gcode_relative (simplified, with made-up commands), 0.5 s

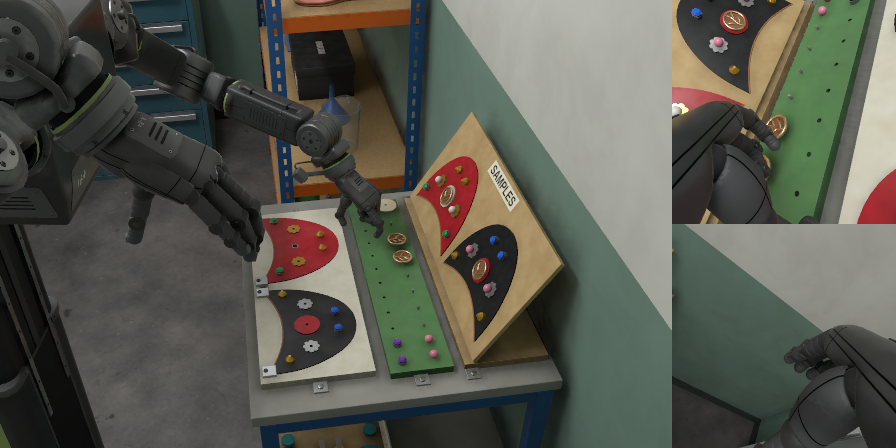R 365 -388 546, 0 0 -100, 100 0 0, 81, tips 13 -10 103, 18 89 104, 3 90 105, -11 90 102, -24 88 86. L 484 278 43, -1 0 -100, -86 51 0, 42, tips 13 -2 98, 12 -76 99, 5 -37 62, -8 -34 55, -18 -32 50. Base. Camera 517 -871 923, -5 80 -60, 100 5 -2

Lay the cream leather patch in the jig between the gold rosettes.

T1 G91 G1 X0.1 Y0.3 Z0.1
T2 G91 G1 X38.6 Y99.7 Z-9.0 A-0.2 B-0.1 C3.7 S41.2
